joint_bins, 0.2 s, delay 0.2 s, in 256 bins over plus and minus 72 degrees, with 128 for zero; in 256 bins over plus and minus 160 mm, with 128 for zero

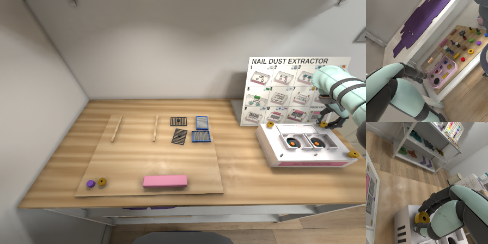R joints 81 58 -74 29 109 -126 163, 545 -586 880, 0 0 -100, -68 -73 0, 17, tips 12 23 104, 20 52 105, 6 54 106. L joints -37 25 -17 81 39 9 -22, 70 331 469, 0 0 -100, -100 0 0, 81, tips 13 10 103, 18 -89 104, 3 -89 105. Torso joints 195. Base. Head 0 38. Camera 174 -1 1312, 66 0 -75, 0 -100 0

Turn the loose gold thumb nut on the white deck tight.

127 132 128 136 128 128 129 58 127 124 129 128 130 128 128 131 129 128 128 128 128 128 128 128 255 128 128 128 128 128 128 128 128 128 128 128 128 128 128 128
